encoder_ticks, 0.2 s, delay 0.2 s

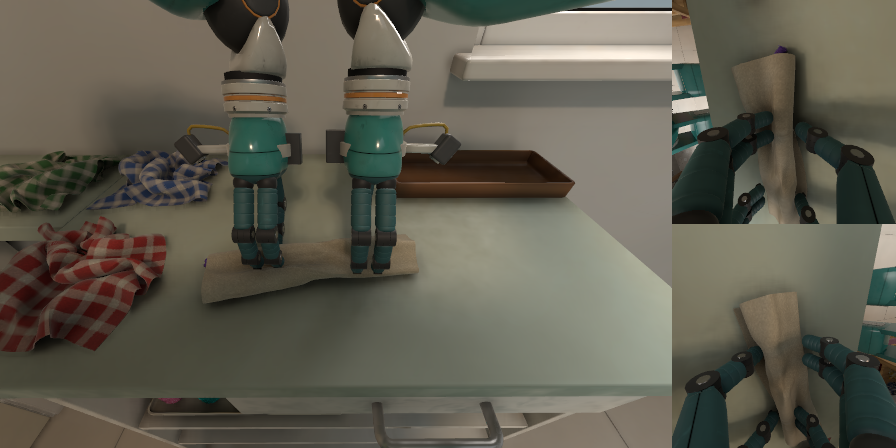R joints 80 31 -80 83 95 -84 -113, 396 -36 827, -29 1 -96, -96 1 29, 42, tips 0 -32 146, 12 28 147, -12 28 147. L joints 96 34 -107 82 -62 67 55, 398 78 823, -34 1 -94, 94 -1 -34, 23, tips 0 21 145, 12 -20 146, -12 -19 146. Torso joints 486. Base. Head 0 42. Camera 191 0 1049, 74 0 -67, 0 -100 0
2956,2396,1138,2989,3129,1094,763,42,0,-32,146,12,28,147,-12,28,147,3138,2432,829,2985,1348,2815,2669,23,0,21,145,12,-20,146,-12,-19,146,486,0,0,2048,2047,2526

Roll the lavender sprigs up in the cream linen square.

2967,2417,1131,3052,3085,1115,813,62,0,-43,146,12,34,147,-12,34,147,3172,2466,812,3068,1296,2760,2732,52,0,36,146,12,-30,147,-12,-31,147,486,0,0,2048,2047,2526
